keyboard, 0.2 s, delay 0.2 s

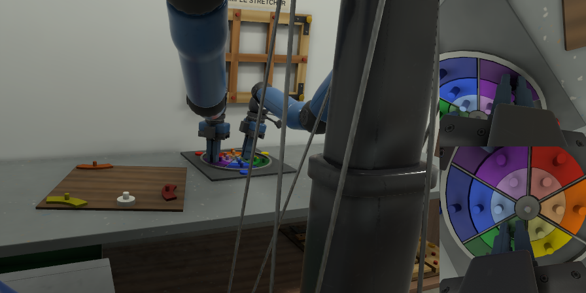R 110 371 1302, -19 98 -7, -33 0 94, 10. L -7 372 1253, 0 100 0, -91 0 40, 10. Base. Camera 409, 1 26 97, 100 -4 0

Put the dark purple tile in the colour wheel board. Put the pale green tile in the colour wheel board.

R> z11 L> z11
